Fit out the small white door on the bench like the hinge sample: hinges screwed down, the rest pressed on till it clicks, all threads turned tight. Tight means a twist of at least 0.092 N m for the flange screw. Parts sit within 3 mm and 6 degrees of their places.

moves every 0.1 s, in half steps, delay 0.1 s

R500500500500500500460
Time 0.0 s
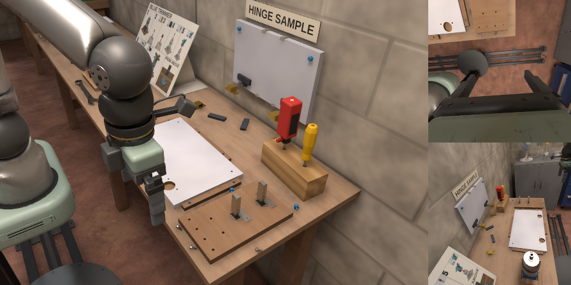C536 R469600348499600500556500417110e397512394

R503502503500500500460
R509506508500500500460
R526520523500500500462
R549536541
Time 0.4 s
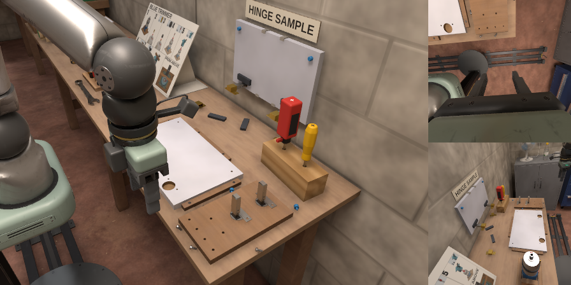C536 R471601350499600500556500417041e398512394

R567546556
R573552562
R576554566
R579556567
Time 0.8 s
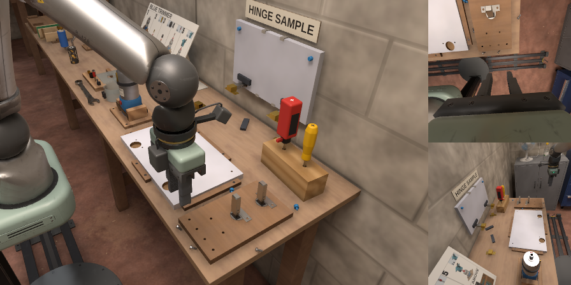C536 R486611362499600500556500417032e408515392

R579554567
R579554567
R573552562501500497500
R567550558
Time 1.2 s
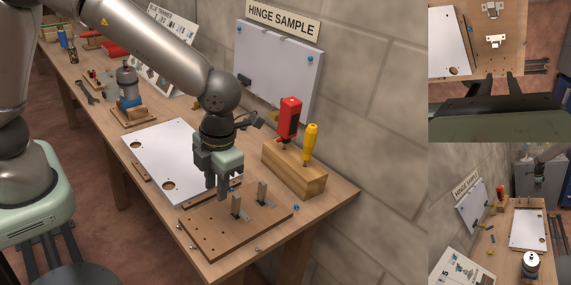C536 R503623377499600500556500417032e423521393

R550536545
R530520526
R511508509
hold
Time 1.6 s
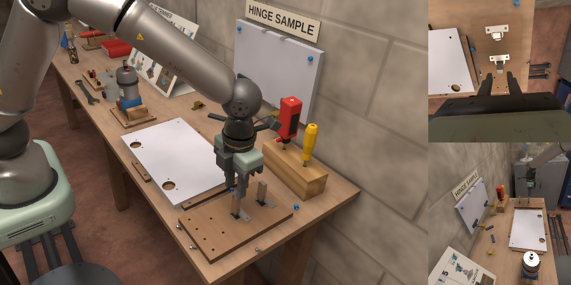C536 R512630385500600500556500417032e434527395

R502500499
hold
R500500500
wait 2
R500504500
R500510500
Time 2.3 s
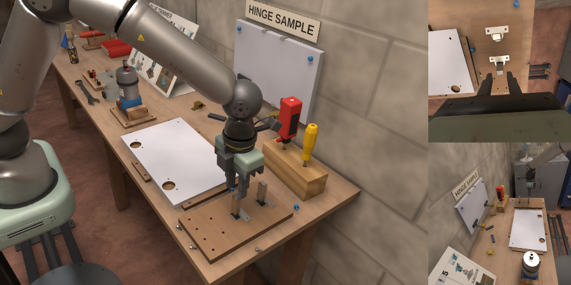C536 R512630385500600500556500417032e434527395

R502526499
R502538499
R502538499
R500530500
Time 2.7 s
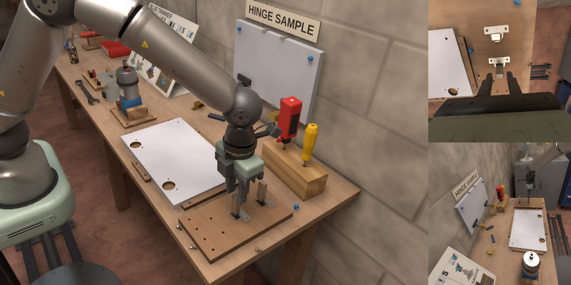C536 R513636385500600500556500417032e436529394

R500516500
R500508500
hold
hold
